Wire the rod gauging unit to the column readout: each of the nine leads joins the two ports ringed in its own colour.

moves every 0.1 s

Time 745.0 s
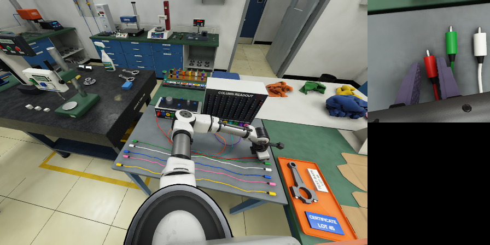C547 R616672334542591498496500400023e503599339

hold
hold
hold
hold
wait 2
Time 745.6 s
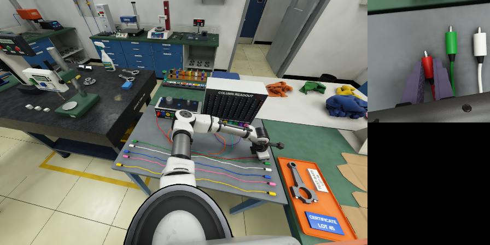C547 R616671334542591498496500400013e503599339

R497491503501497500500
R495480506501493500500
R490466510500488500500e489481503
R485458513499484500500e485476503
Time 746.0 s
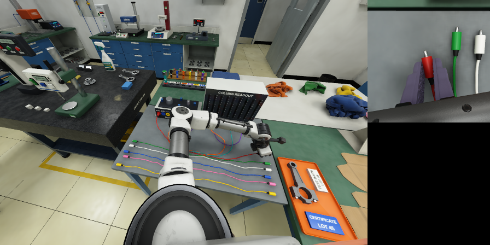C547 R613661338542590504509500400013e500595340

R479463518500482500500e479477502
R473474522500481500500
R467487525500481500500
R463495527500481500500
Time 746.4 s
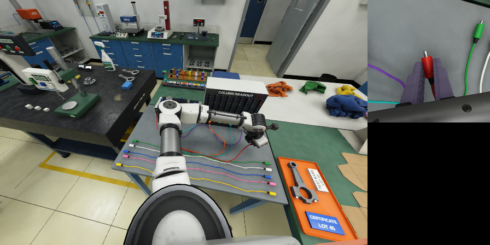C547 R601651347540590516537500407013e489587340

R461499528500481501500e471495495
R461500529500481501500e471494494
R461500529500481500500e473496493
R461500528500481500500
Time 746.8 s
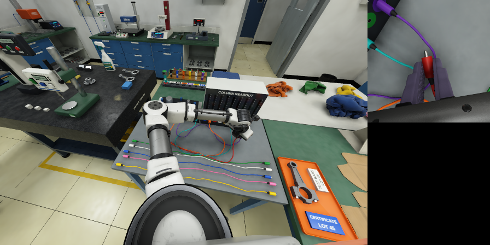C547 R586651358534591525559500419013e476586337

R460499528500480500500
R461499528500480500500
R461500528500481500500e479497491
R461501528500481501500
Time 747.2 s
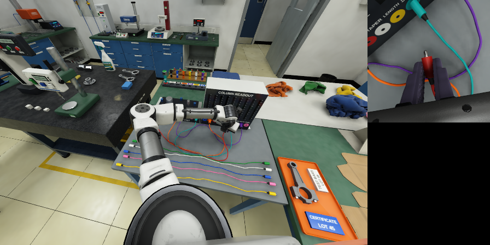C547 R567651372525591534582500442013e465587333

R465504528500481501500
R470510528500481500500
R480516527501483500500
R490521523501486500500e508511503
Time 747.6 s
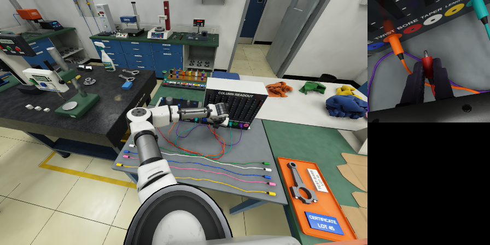C547 R557656384515591540594500466013e462589331

R497520517500490501500e512508505
R500514511500494500500e510506504
R501507505
hold
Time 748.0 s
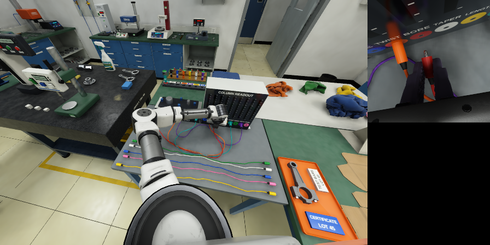C547 R556661388511591541596500473013e465591333

R500500500500500500500
hold
R501499501500499500500
R503499506500496500500
R504498511499492500500
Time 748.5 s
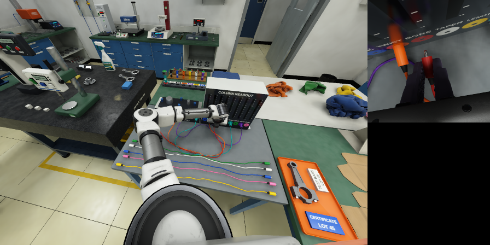C547 R557661390510591541597500477013e467591333

R504499513
R503499513500498500500
R503499514
R502499515
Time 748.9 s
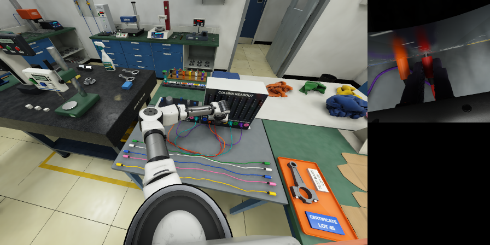C547 R558660395508591540598500481013e471592335

R502499514501500500500
hold
R500499504
R499499500e496496499
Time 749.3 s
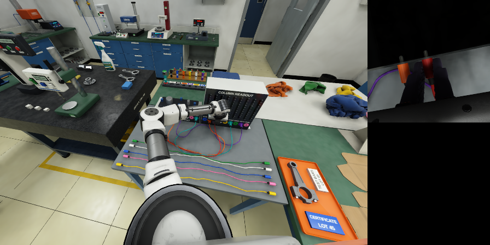C547 R558660395507591540598500481013e472592335

R499499499
hold
R500499499
hold
R500499499500500500510
hold
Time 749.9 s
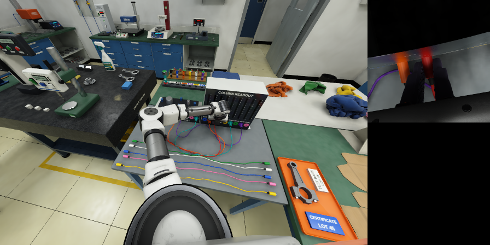C547 R558661395508591541598500481013e471592335

hold
hold
hold
hold
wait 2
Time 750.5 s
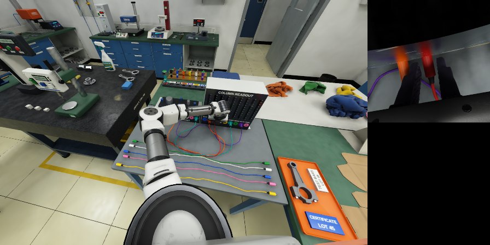C547 R558660395508591541598500481023e471592335

R499493495500502500500
R499484489500504500500
R501474479500508500500
R505470470500512500500e484482495
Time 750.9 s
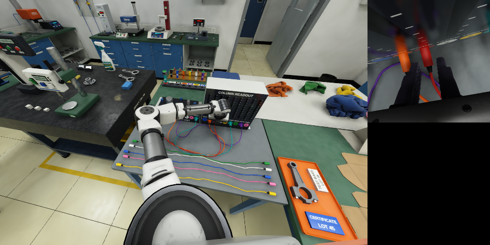C547 R558654390511591540597500475023e468589334

R514476466500516500500e490483497
R524487464500518500500
R531495464499518500500
R533500465499518500500
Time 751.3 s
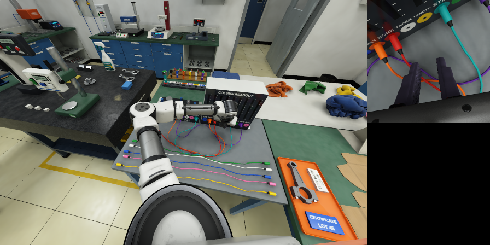C547 R567647375520591537588500452023e466585334

R534501465500518500500e515500506
R534501465500518500500e517499506
R534501465500518500500e520499507
R534502465500518500500e520502506
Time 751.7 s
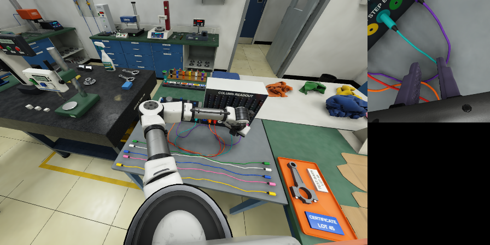C547 R581647360529591530571500430023e474584337

R533502465500518500500e520503506
R533500465500518499500e523501505
R533503464499518500500e524502506
R534501465500519500500
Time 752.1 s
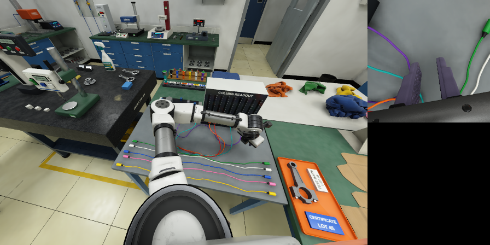C547 R596648344536591521550500413023e484585339

R533502465500519500500
R533502466500518499500
R532511471500518499500e528505502
R530519477500517500500e530510500
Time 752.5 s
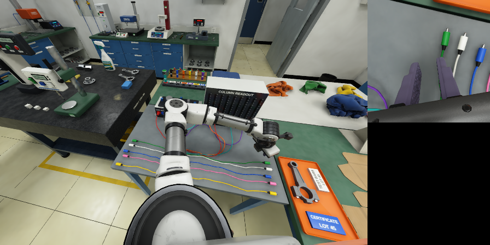C547 R610650330541591511524500403023e497587341

R525525487500515500500e524514499
R520527493499512500500e520517498
R513522498500508500500e514513498
R508514500500505500500e507506499
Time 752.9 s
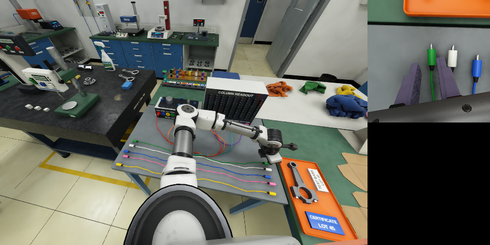C547 R618661326542591503506500400023e505593340

R504507500
hold
hold
hold
R500501500500502499500
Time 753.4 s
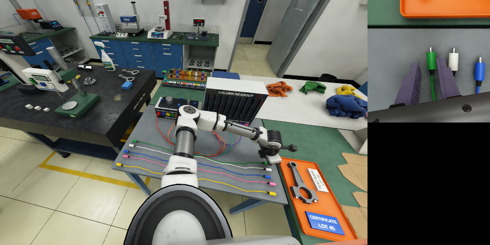C547 R620663326542591502504500400023e507594340

R501503500500505499500
R502507500500508500500
R503510499500509500500
R503513499500508500500
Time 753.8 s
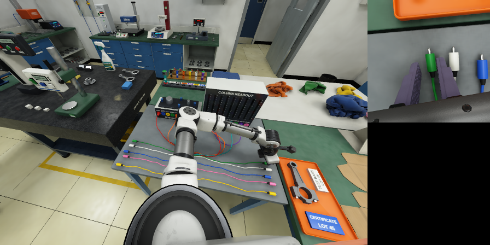C547 R620665326542591498496500400023e507596340

R503516499500506500500
R502514499
R501510500
R500504500
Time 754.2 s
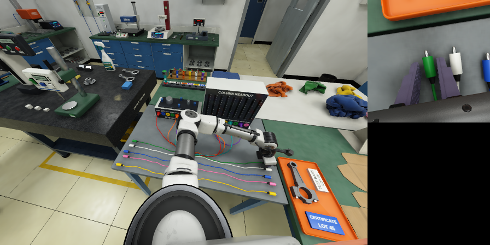C547 R621671325542591495489500401023e508599339

hold
R500501500500500500476
hold
hold
hold
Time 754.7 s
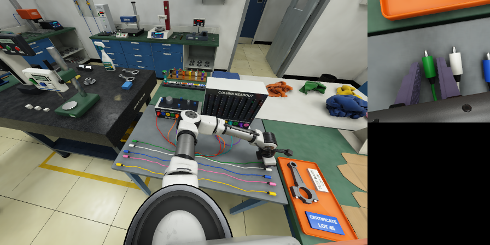C547 R621671325542591495489500401022e508599339

hold
hold
hold
hold
R499492503500497500500e498491502
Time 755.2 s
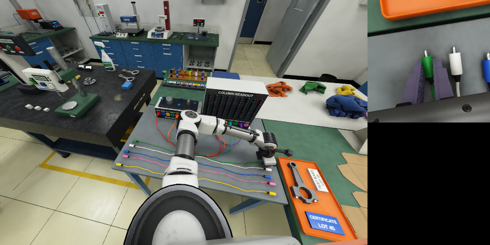C547 R621671325542591495489500401013e508599339

R497481506500493500500
R495467511500489500500
R492459515500485500500
R490462520500483500500e488478503
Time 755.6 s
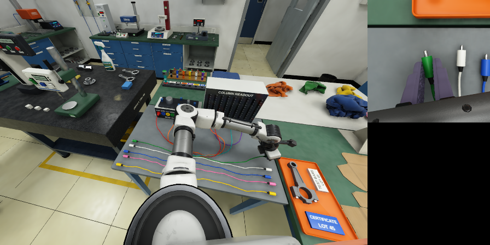C547 R618656331543590503508500400013e505592340

R488473522500482500500
R485485524500482500500
R483493525500482500500
R483498526500481500500
